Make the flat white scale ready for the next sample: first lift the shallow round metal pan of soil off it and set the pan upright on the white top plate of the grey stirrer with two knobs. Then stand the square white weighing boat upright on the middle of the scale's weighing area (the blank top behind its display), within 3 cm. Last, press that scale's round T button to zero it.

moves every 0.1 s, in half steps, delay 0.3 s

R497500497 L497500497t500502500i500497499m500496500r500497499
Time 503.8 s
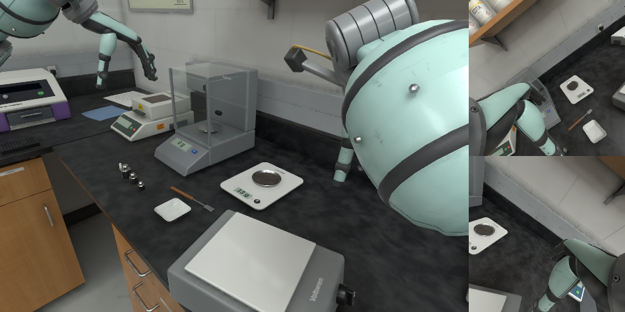C528 R548553344500600501573499569096t515488623i521606624m504606625r487607622e536542250 L442535401499600500428500431096t515512623i521394624m504394625r487393622e353521414

Lt499507497i501491496m500491499r499492497
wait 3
Lr500499500
hold
hold
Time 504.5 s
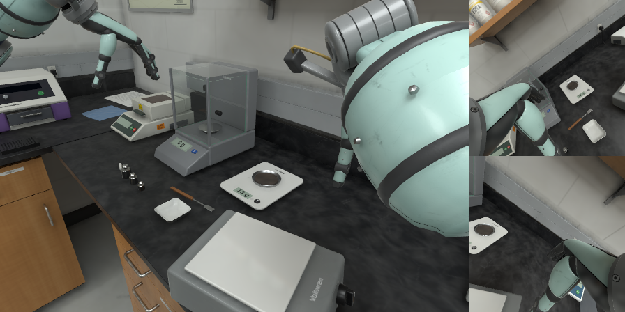C528 R548553343500600501573499569096t515488623i521606624m504606625r487607622e536542250 L442535401499600500427500431096t514518620i522388622m504385624r487385619e353521414

hold
hold
hold
hold
L498496496
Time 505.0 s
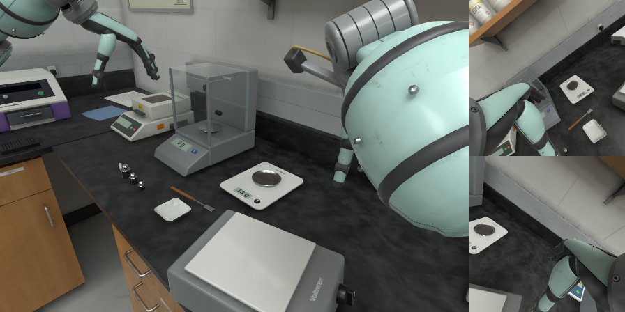C528 R548553343500600501573499569096t515488623i521606624m504606625r487607622e536542250 L442535401499600500428500431096t514519620i522388622m504385624r487384619e353521414

L498496495
hold
hold
hold
L507506501
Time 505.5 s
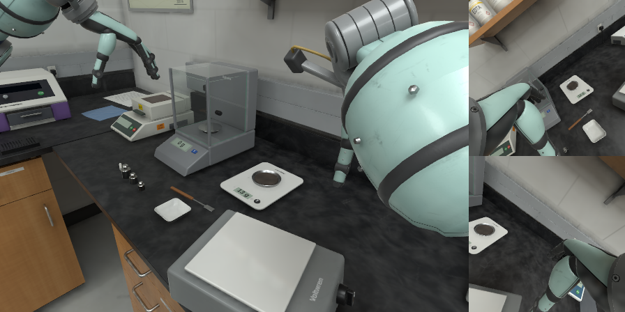C528 R548553343500600501573499569096t515488623i521606624m504606625r487607622e536542250 L442535401499600500427500431096t514519620i522388622m504385624r487384619e354521414

L522516505
L543530513500502500500
R499498498 L562542520500504500500
L572552524500504500500
L575556525502506499500
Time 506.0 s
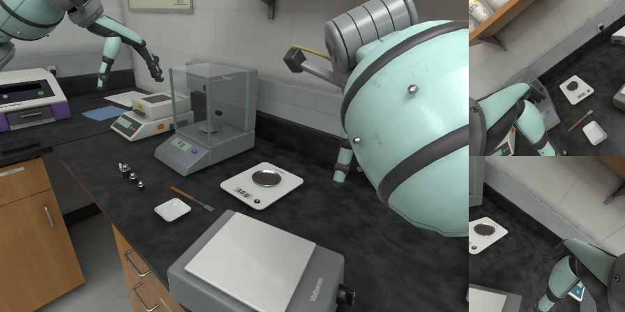C528 R548553343500600501573499569096t515488623i521606624m504606625r487607622e536542250 L447538403500600500427500431096t514519620i522388622m504385624r487384619e357522414

L576558527502506499500
L576556527501506497500e566524505
L577556525501506497500
L577556525501506497500
L578556526501506497500
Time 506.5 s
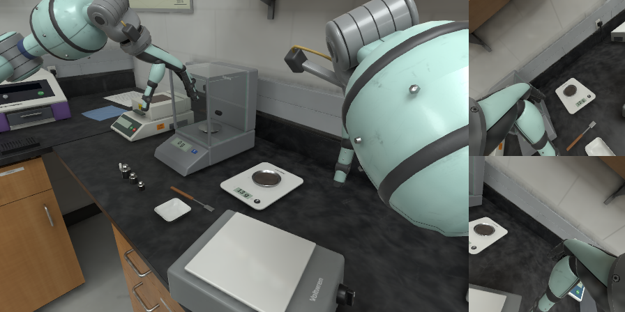C528 R548553343500600501573499569096t515488623i521606624m504606625r487607622e536542250 L467553410499600500424499435096t514519620i522388621m504385624r487385619e370527417

L579556528502506499500
L578556526502506499500
L578556526501506497500e576528488
L578556526501506497500
L578554526501506497500
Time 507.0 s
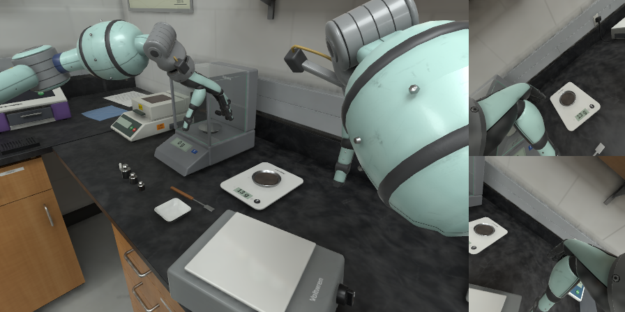C528 R548553344500600501573499569096t515488623i521606624m504606625r487607622e536542250 L488568418499600500420500440096t514519620i522387621m504385624r487385619e386534417

L577556525501506497500
L576556527501506497500
L573558526502506499500
L570562523502506499500
L563568518
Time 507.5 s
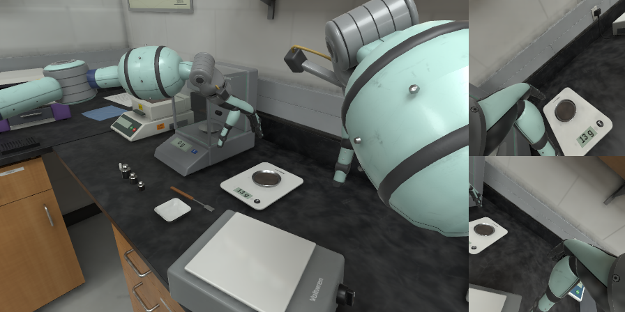C528 R548553343500600501573499569096t515488623i521606624m504606625r487607622e536542250 L510583425500600500417500444096t514519620i522387621m504385624r487385619e404541412

L550574515501502497500
L531570510
L512562503
L501542497
L496526495
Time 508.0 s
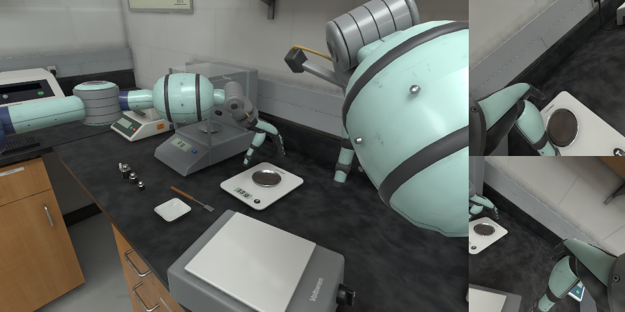C528 R549553343500600501573499569096t515488623i521606624m504606625r487607622e536542250 L525602431500600500415500447096t514519620i522387621m504385624r487385619e420551403

hold
hold
hold
L494498496
hold
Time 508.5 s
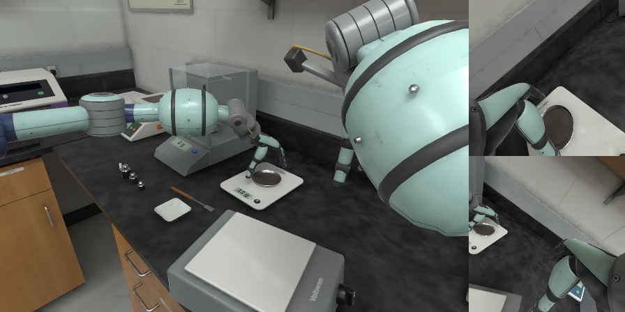C528 R548553343500600501573499569096t515488623i521606624m504606625r487607622e536542250 L526609431501600500415501447096t514519620i522387621m504385624r487385619e421555401

L493500494
L494504492e528502479
L494506492502500499500e524502480
L493504494e524510480
L492504493
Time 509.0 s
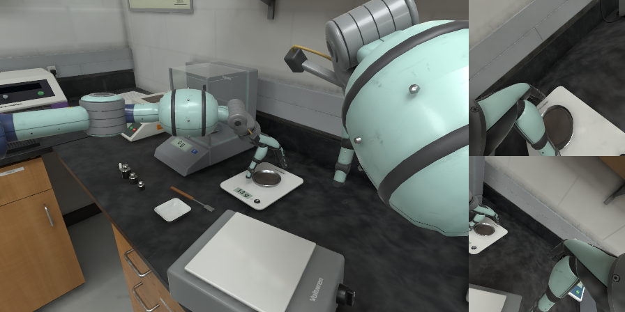C528 R548553343500600501573499569096t515488623i521606624m504606625r487607622e536542250 L526610431501600500415501447096t514519620i522387621m504385624r487385619e421554402

L492506493
L492506493
L493506494
L495506494
L496506495
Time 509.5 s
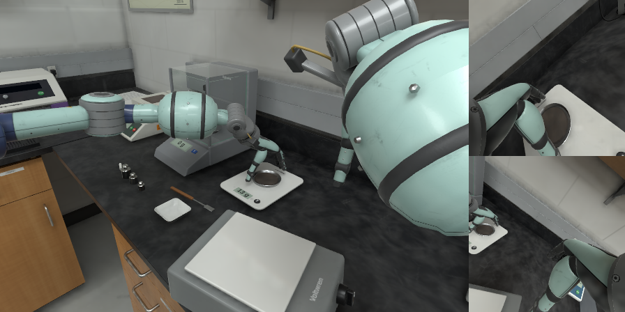C528 R548553343500600501573499569096t515488623i521606624m504606625r487607622e536542250 L526612431501600501415501447096t514519620i522387621m504385624r487385619e421555402

L494506496
L493504494
L493504494
L493504494
L493504494
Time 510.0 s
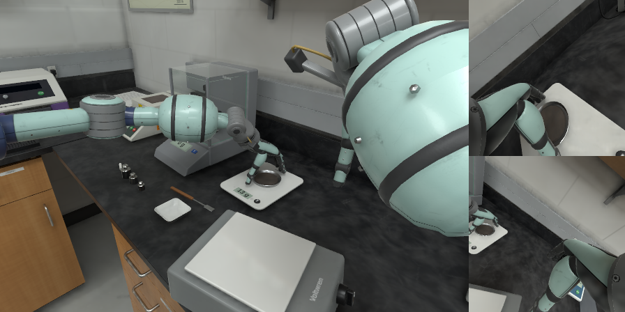C528 R549553343500600501573499569096t515488623i521606624m504606625r487607622e536542250 L526614431501600501415501447096t514519620i522387621m504385624r487385619e421556401

L493502494
L494504496
L494506496
L493496494
R499500498
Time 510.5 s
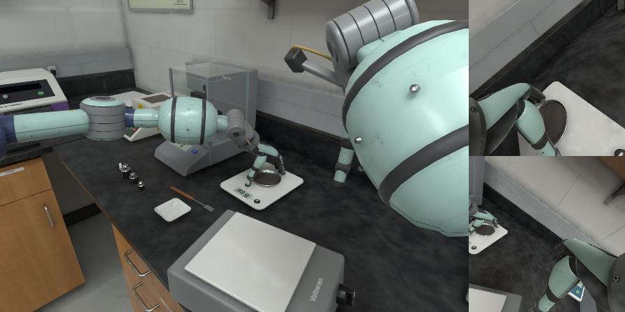C528 R548553343500600501573499569096t515488623i521606624m504606625r487607622e536542250 L526615431502600501415502447096t514519620i522387621m504385624r487385619e421557401

hold
hold
hold
Lm500501499
Lt501486504i499509503m500511501r501510503
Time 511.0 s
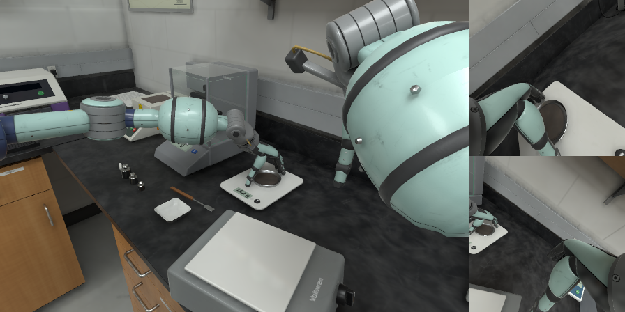C528 R549553343500600501573500569096t515488623i521606624m504606625r487607622e536542250 L526615431501600501415502447096t514519620i522387621m504385624r487385619e421557402

Lt501483504i499512504m500514501r501514503
L496496495t501482503i499513503m500515501r501515502
Lt500485501i500508500m500513501r500512500
Lt500493501i500505499m500511501r500510500
Lt500498501i500494498m500501500r500502500
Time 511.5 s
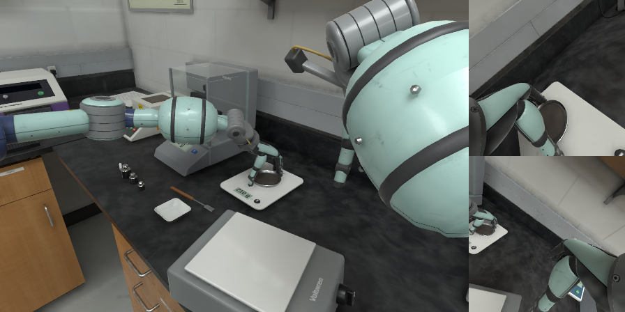C528 R548553343500600501573499569096t515488623i521606624m504606625r487607622e536542250 L526615431501600501415501447091t515506623i521402627m504398625r487398622e421557401

Lt500494501i500495500m500501500
Lt500489502i500498501m500502500
hold
Lt500489501i500503501m500505500r500501500
hold
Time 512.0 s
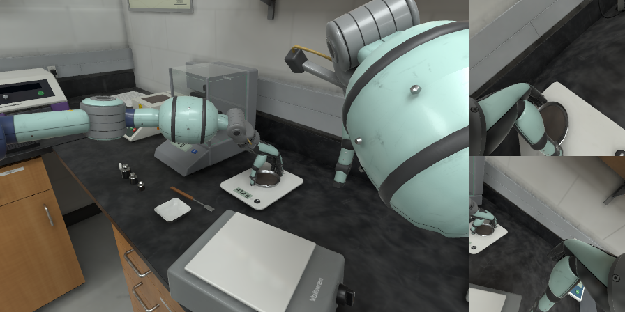C528 R548553343500600501573499569096t515488623i521606624m504606625r487607622e536542250 L526615430501600501415501447087t515502624i521399626m504401625r488405622e421557401

Lt500491500
Li500501500
L494500496t500491501
L494490496i500501500
L494478496
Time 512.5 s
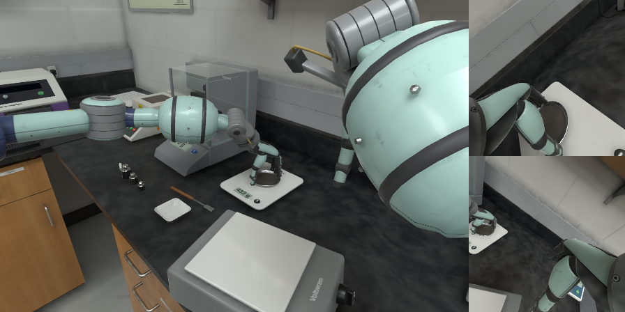C528 R548553343500600501573499569096t515488623i521606624m504606625r487607622e536542250 L526615430501600501415501447085t515501624i521402626m504401625r488405622e421557401

L495454494i500502501m501507501r500501500
L495434489
L492418473500504500500
R497498497 L489414457500510500500
L486428434500514500500e503474501
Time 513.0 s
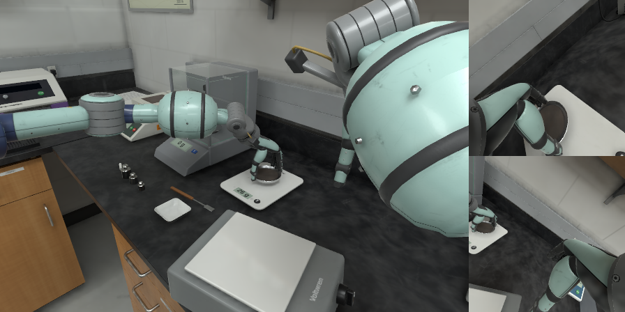C528 R549553343500600500573500569096t515488623i521606624m504606625r487607622e536542250 L526607430501600501415501447084t515500625i521401626m504401625r488406622e420553402

L483448418500518500500e499478503
L483466404500518500500
L481480399500518500500
L482486396500518500500
L480490397498518501500
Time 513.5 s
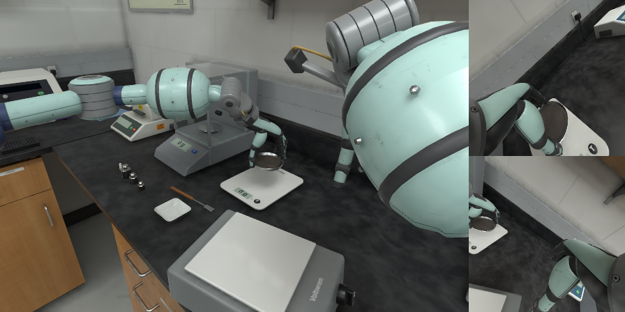C528 R549553343500600500573500569096t515488623i521606624m504606625r487607622e536542250 L523591413502600501409502458084t515500625i521402627m504401625r488406622e415545406

L480490397498520501500
L480490397498520501500e516500491
L480488397498518501500e521498488
L480488397500518500500e526494484
L480492397500518500500
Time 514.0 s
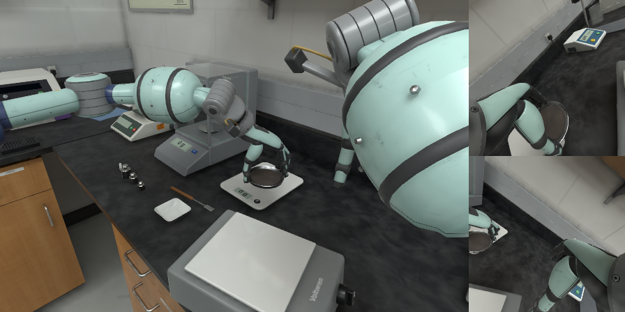C528 R549553343500600500573500569096t515488623i521606624m504606625r487607622e536542250 L518588387502600501403502474084t515500625i521402627m504401625r488406622e414544407

L482490396500518500500
L483484398498518501500
L480490397498518501500
L481496399500514500500
L481502403500510500500
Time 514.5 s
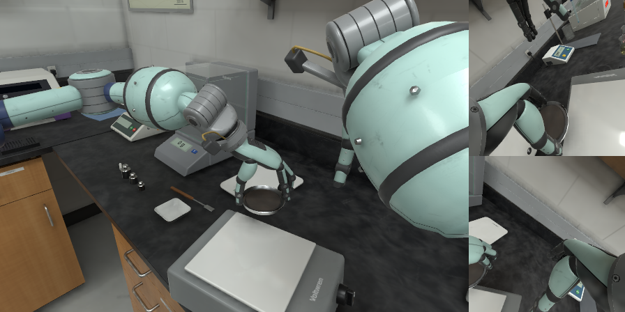C528 R549553343500600501573499569096t515488623i521606624m504606625r487607622e536542250 L514586360502600501401502490084t515500625i521402627m504401625r488406622e419542404

L484514421e532510474
L489524446498502501500e524516480
L494526472e513520490
L495522489t499492500e505520496
L497510497
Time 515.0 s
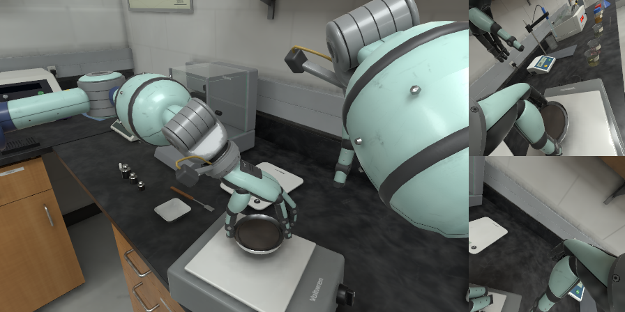C528 R549553343500600501573499569096t515488623i521606624m504606625r487607622e536541250 L510588339502600500400502498084t515500625i521402627m504401625r488406622e427543398

hold
hold
hold
L497500499
L495502498
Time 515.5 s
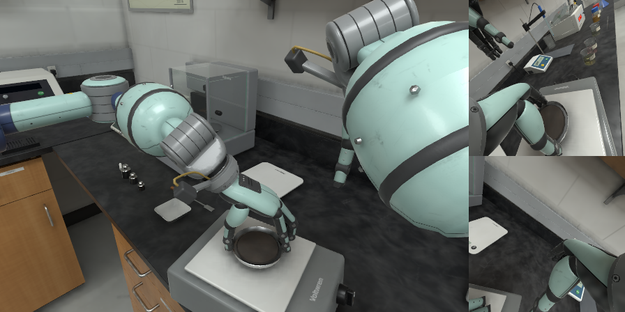C528 R549553343500600501573499569096t515488623i521606624m504606625r487607622e536542250 L510591338502600500400502498084t515500624i521402627m504401625r488406622e427544397

L493506499
L492506497501502502500
L492506497
L493506494
L492508497
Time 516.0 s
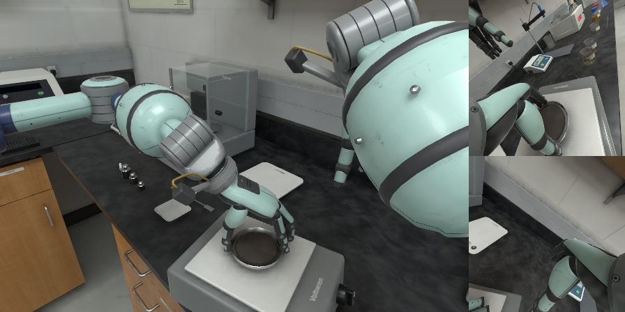C528 R549553343500600501573499569096t515488623i521606624m504606625r487607622e536542250 L509592338502600500400502498084t515500624i521402627m504401625r488406622e427545398

L494506496
L497506497
L498506496
L498506496
L497498497
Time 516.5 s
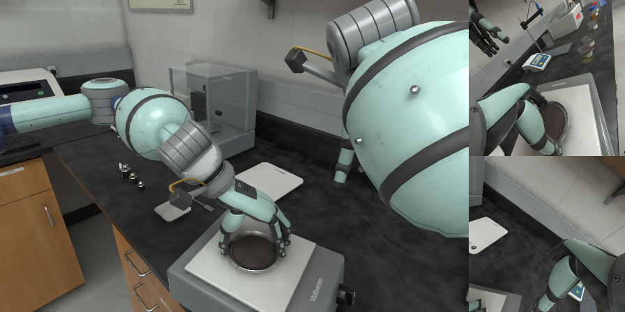C528 R549553343500600501573499569096t515488623i521606624m504606625r487607622e536542250 L508594338501600500400501499084t515500624i521402627m504401625r488406622e426546398

hold
hold
hold
R497498497
hold
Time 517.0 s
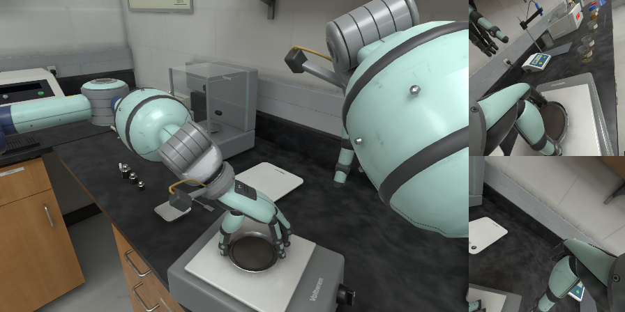C528 R549553343500600501573500569096t515488623i521606624m504606625r487607622e536542250 L508594338501600500400501499084t515500624i521402627m504401625r488406622e426546398

Lt500495501m500504500
Lt500499500i500501500m500501500
Lt500501500i500499500m500499500r500499500
hold
Li500498500m500499500r500498500
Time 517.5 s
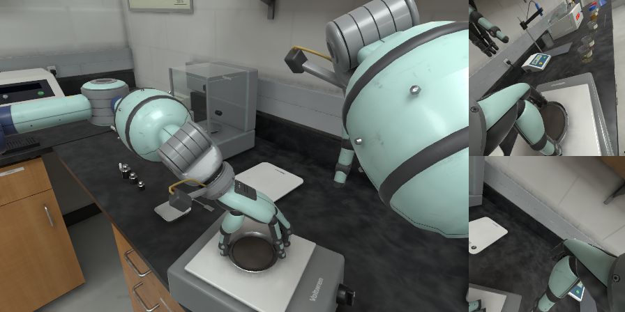C528 R549553343500600501573499569096t515488623i521606624m504606625r487607622e536542250 L508594338501600500400501499085t515501624i521402627m504401625r488406622e426546398

Lt500501500m500499500r500498500
Lt500504500i500499500m500496500r500495500
Lt500507500i500496499m500495500r500492500
Li500495498m500497500
Li500495499m500500499
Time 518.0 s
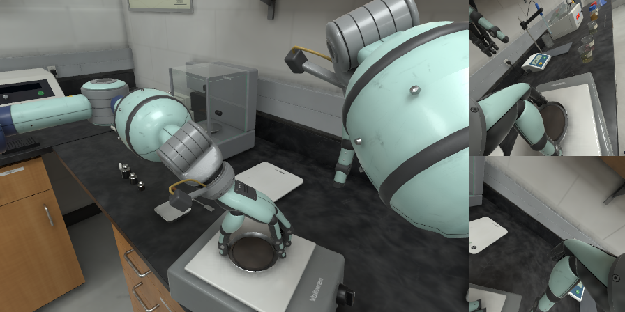C528 R549553343500600501573499569096t515488623i521606624m504606625r487607622e536542250 L508594338501600500400501499089t514504624i521401626m504398625r488403622e426546398

Lm500502500
Lm500501500
Li500499500
Li500501500
Li500502501
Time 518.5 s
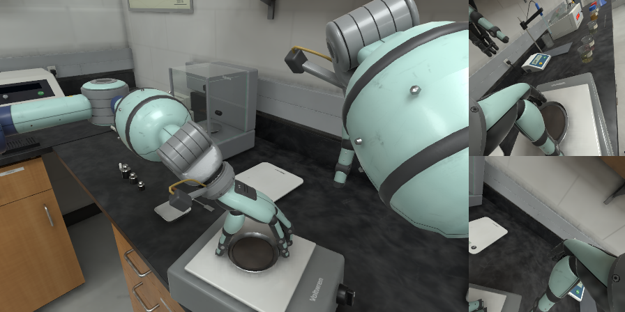C528 R549553343500600501573499569096t515488623i521606624m504606625r487607622e536542250 L508594338501600500400501499096t514510624i521395624m504397625r487397622e426546398

L497494499
L497480499
L492464506502498499500
L476450524502494499500
L455450546501488502500
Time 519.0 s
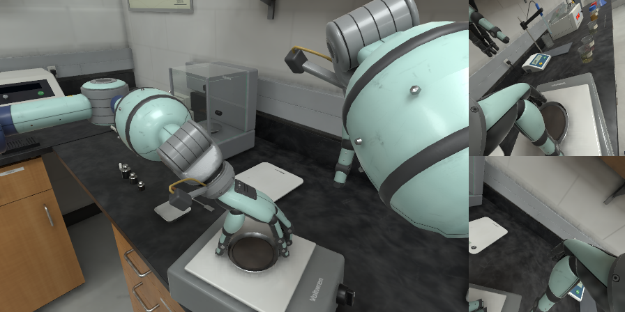C528 R549553343500600501573500569096t515488623i521606624m504606625r487607622e536542250 L508593338501600500400501499096t514510624i521397625m504397625r487397622e426545398

L438470567498478501500
L430494578498470501500e427500548
L429508580500466500500
L429510580501464502500
L429514580501464502500
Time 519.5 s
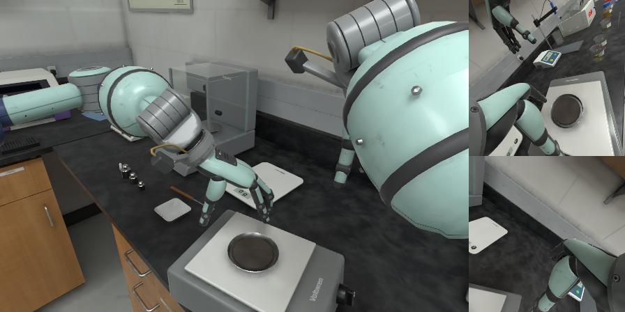C528 R548553343500600501573499569096t515488623i521606624m504606625r487607622e536542250 L495585354501600500402502480096t514510624i521397625m504397625r488396622e414541407

L429512580501464502500e424510530
L429514580501464502500e424508526
L429516580501466502500
L429520580500466500500
L433532574500466500500
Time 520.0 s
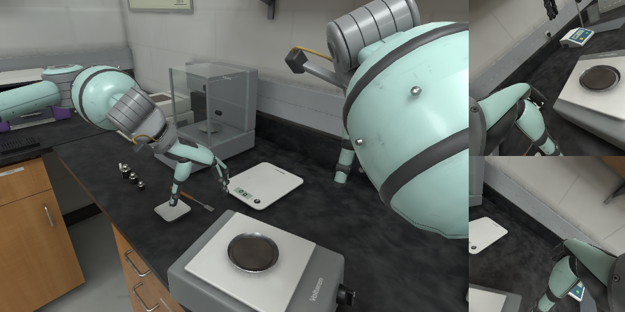C528 R549554343500600500573500569096t515488623i521606624m504606625r487607622e536542250 L478588373501600501412501453096t514510624i521397625m504397625r488396622e393542416

L442554566501466502500
L456568548501474502500e463536501
L473572528501486502500e480532500
L487562510
L496550500
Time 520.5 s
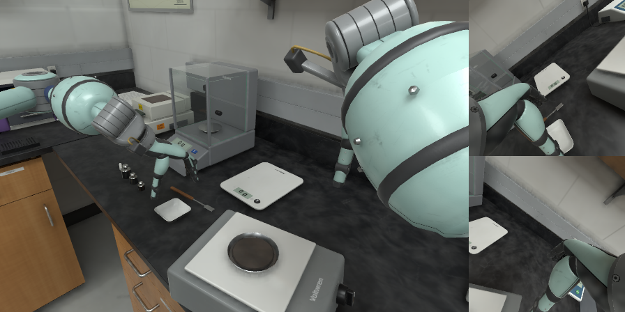C528 R548553343500600500573500569096t515488623i521606624m504606625r487607622e536542250 L463599392500600500429500429096t514510624i521397625m504397625r488396622e374549419

L500520500
L498508496
hold
hold
hold
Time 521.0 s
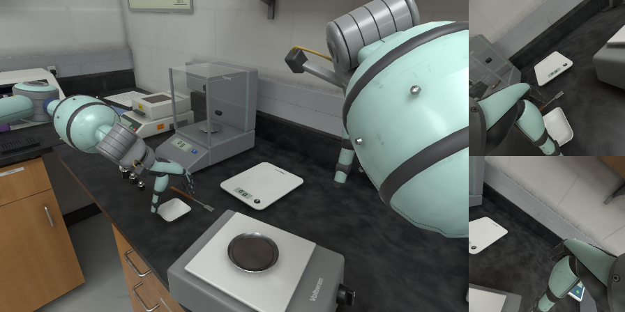C528 R549553343500600501573499569096t515488623i521606624m504606625r487607622e536542250 L462610393500600501431501428096t514510624i521397625m504397625r488396622e372554419

L497504497
L497512497
L496522495
L495528494501500497500
L493528494
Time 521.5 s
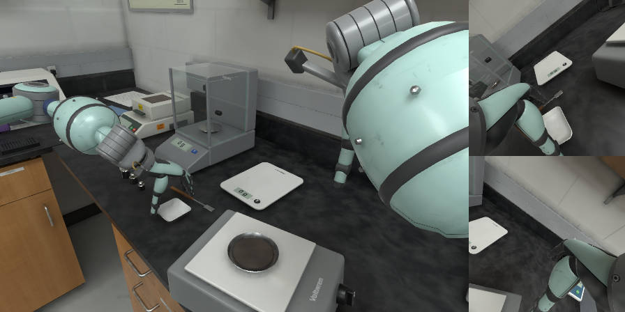C528 R549553343500600501573499569096t515488623i521606624m504606625r487607622e536542250 L461611393500600501431500428096t514510624i521397625m504397625r488396622e372554418

L494526496
L497518497
L498512496
hold
hold
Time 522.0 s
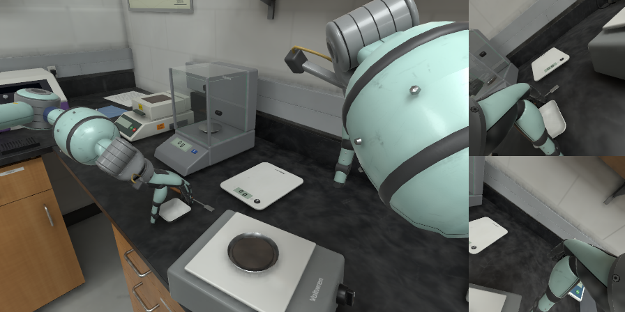C528 R549553343500600501573499569096t515488623i521606624m504606625r487607622e536542250 L461618393501600501431501428096t514510624i521397625m504397625r488396622e372559418

hold
Lt501495500i500502500m500504500r500503500
Lt501492500i500506500m500507500r500507500
Lt500490500i500508500m500510500r500510500
Lt500490500i500509500m500510500r500511500
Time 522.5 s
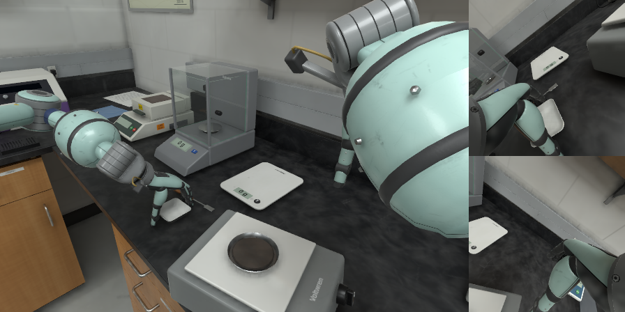C528 R549553343500600501573499569096t515488623i521606624m504606625r487607622e536542250 L461618392501600501431501428096t515508624i521398625m504398625r488397622e372559418

Lt500490500i500510500m500511500r500510500
Lt500489500i500511500m500511500r500510500
Lt500494500i500511500m500510500r500506500
Lt500497500i500500501m500499500r500501500
Lt499492500i500500501m500499500
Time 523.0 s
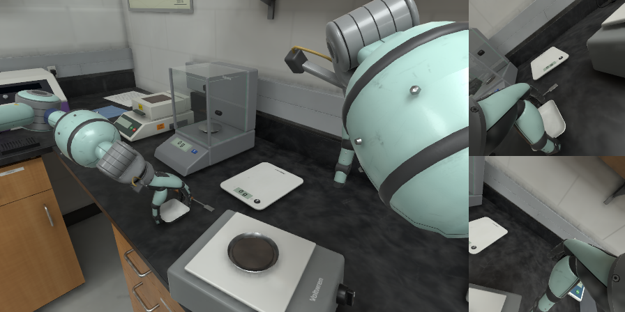C528 R549553343500600501573499569096t515488623i521606624m504606625r487607622e536542250 L461618392501600501431501428067t515494624i521412625m504414625r488413622e372559418

Lt499489501i500501500r500501500
Lr500501500
Lt500492500i500504499
Li500504500m500502500r500501500
hold
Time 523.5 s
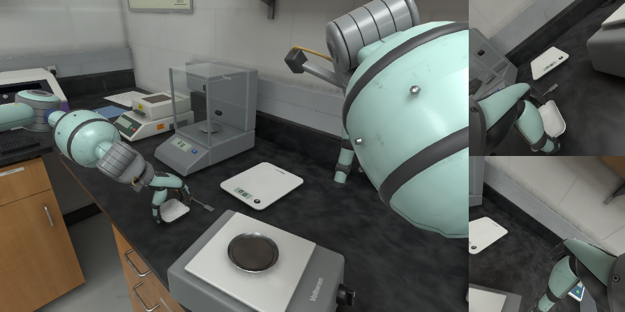C528 R549553343500600501573499569096t515488623i521606624m504606625r487607622e536542250 L461618392501600501431501428066t515493625i521411626m504413625r487412622e372559418

Lt500493500
L497494499
L497484499
L500466500
L504446500e512472503
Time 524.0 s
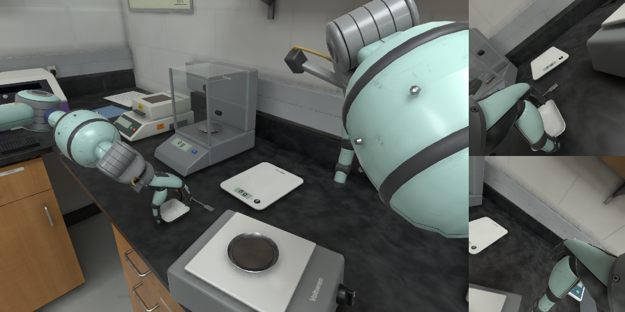C528 R549553343500600501573499569096t515488623i521606624m504606625r487607622e536542250 L461618393501600501431501428066t515493624i521411625m504413626r487412622e372559418

L521436508500502500500e521464504
L545434522500506500500e531466501
L564448535500508500500e541476499
L579464544500510500500e551486497
L582488546500510500500e558498493
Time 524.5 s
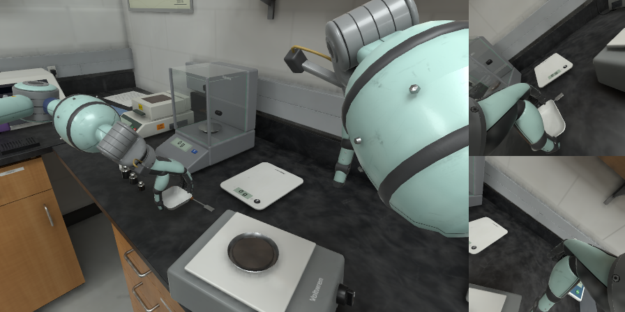C528 R548553343500600500573500569096t515488623i521606624m504606625r487607622e536542250 L465605395501600501429501429066t515493624i521411625m504413626r487412622e374552419

L585492547500510500500e564502491
L585496547502510499500e567502488
R497500497 L585500547502510499500e574508484
L588496548501510497500e574506480
L585504547500510500500e583514474
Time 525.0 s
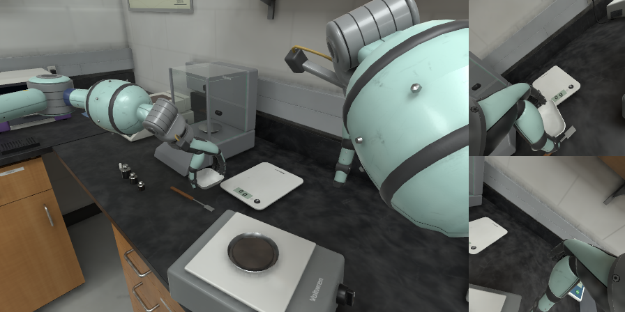C528 R549554343500600500573500569096t515488623i521606624m504606625r487607622e536542250 L487601407500600500423500436066t515493624i521411625m504413626r487412622e387549417

L586494549501510497500e589506469
L582504546502510499500e590510462
L581506545502508499500
L577512540502508499500
L560526532
